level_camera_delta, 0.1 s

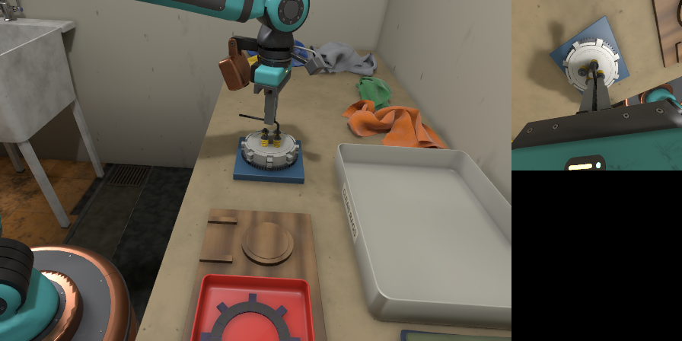R 44 333 627, -1 100 -1, -33 -2 -94, 4. Camera 460, 2 61 79, 100 -4 0

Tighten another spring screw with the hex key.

R500504501501507500496
